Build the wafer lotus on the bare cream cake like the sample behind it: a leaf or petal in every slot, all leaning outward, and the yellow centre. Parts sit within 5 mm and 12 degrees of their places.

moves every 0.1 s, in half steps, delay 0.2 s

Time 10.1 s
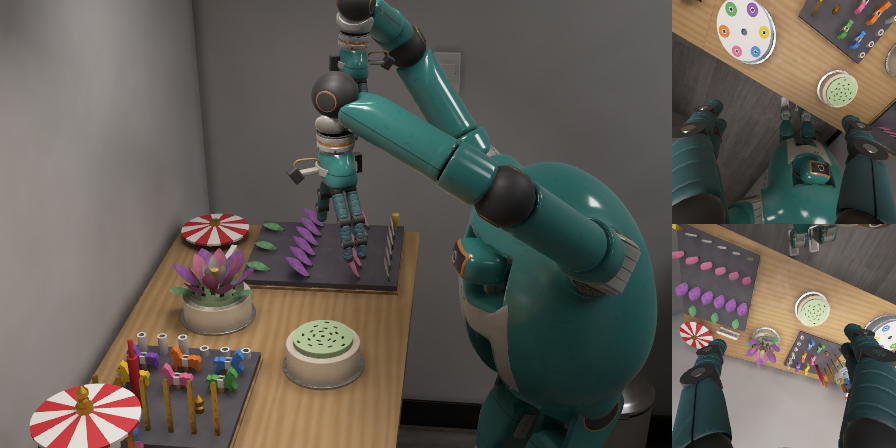C527 R503668703490600498523500403126t500425646i512574647m488574647e537648760 L500679597501600500464501593126t500575645i512426647m488426647e562655578

R465498566496522511500e521510539
R463504572497522509500e520514541
R459510577497522509500e519520544
R459512581495522509500e520522547
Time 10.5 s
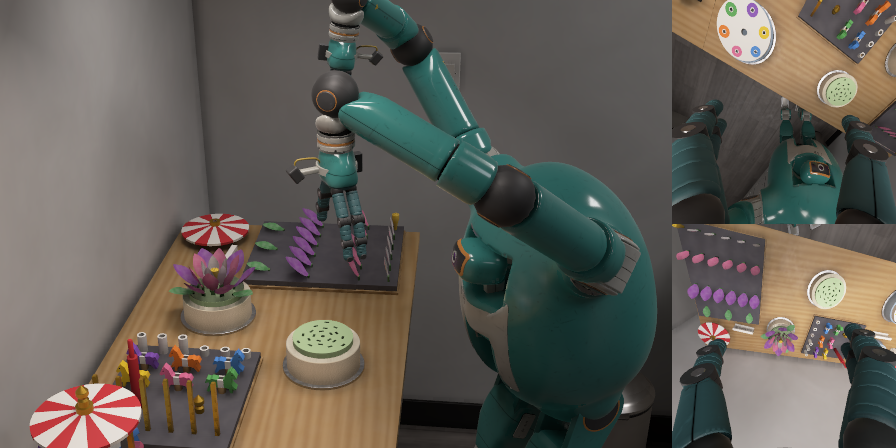C527 R495668716483599497509498400126t500425646i512574647m488574647e541651769 L500679597501600500464501593126t500575645i512426647m488426647e562655578

R460520586496522507500e516528546
R460526586496522507500e512532544
R461536584494520504500e508538543
R462542580495518502500e505540542
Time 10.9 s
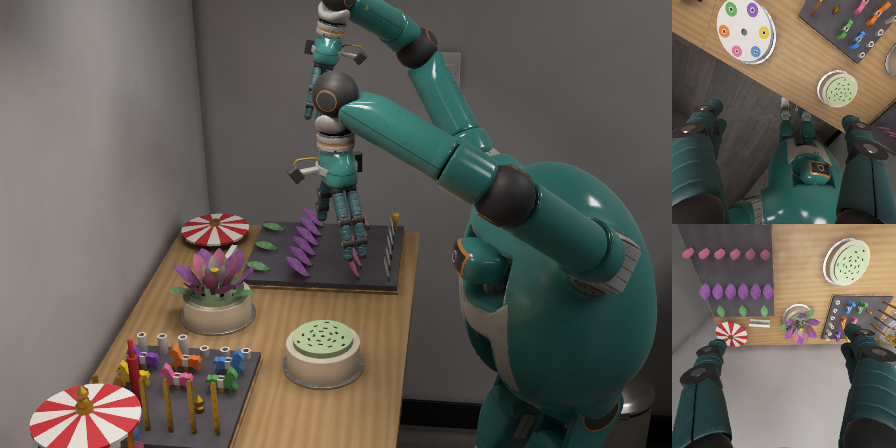C527 R486672735477597496492494401126t500425646i512574647m488574647e545657779 L500679597501600500464501593126t500575645i512426647m488426647e562655578

R462552574496516501500e498542537
R461558565496514499500e497542533
R462568557497512497500e488546528
R462570544499508497500e485546525
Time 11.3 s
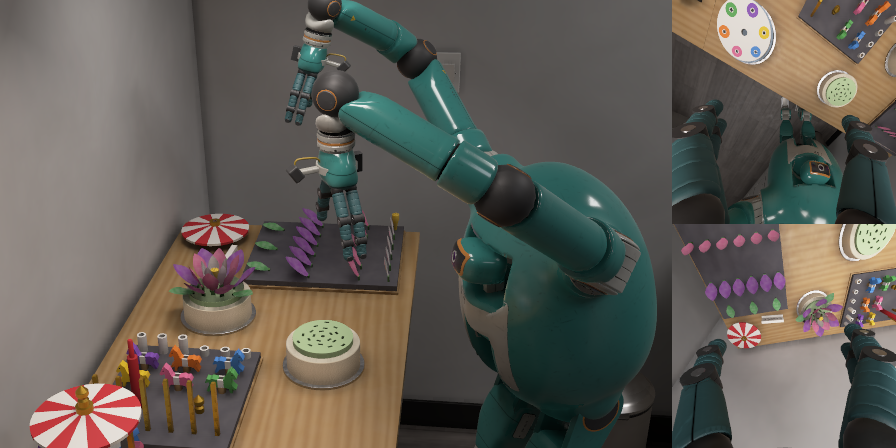C527 R477683751476597494480489403126t500425646i512574647m488574647e545666788 L500678598501600500464500593126t500575645i512426647m488426647e562654578

R463572534499504496500e481544519
R464572524500502494500e476542513
R466574514502500494500e474542508
R467572504502498494500e472540507
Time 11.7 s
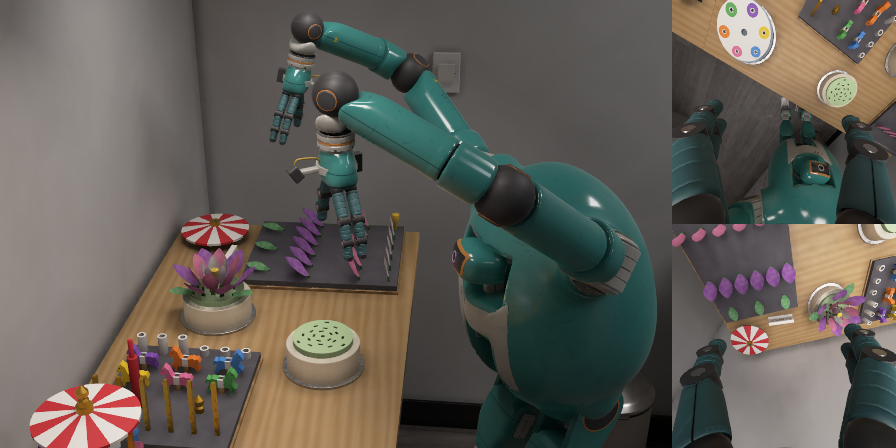C527 R469699759479598494475489404126t500425646i512574647m488574647e540676792 L500678597501600500464501593126t500575645i512426647m488426647e563654578

R470566496504496495500e470534500
R470560488505494498500e470528496
R474554485505494498500e472526495
R477554481506492496500e470520490
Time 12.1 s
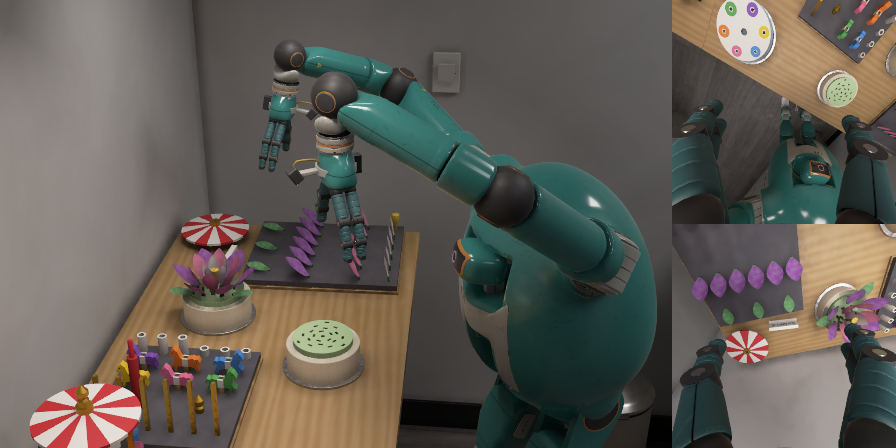C527 R461715758483598496478492403126t500425646i512574647m488574647e534684792 L500678597501600500464501593126t500575645i512426647m488426647e563654578

R479546480506492496500
R482538479505492498500
R486532480504492499500e482512492
R489526483504494499500e486502491
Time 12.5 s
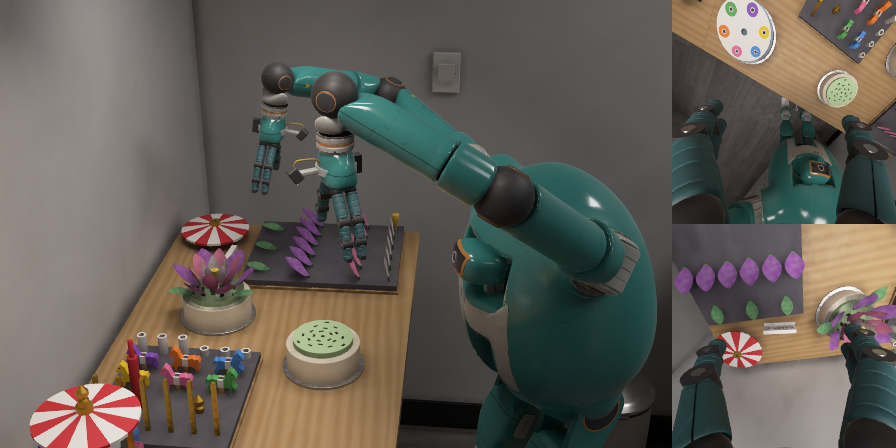C527 R457724754486599499483496401126t500425646i512574647m488574647e527689790 L500679597501600500464501593126t500575645i512426647m488426647e562654578

R490518486504494499500e486502491
R494516487e489504494
R494510492502498501500e495504496
Re496504499
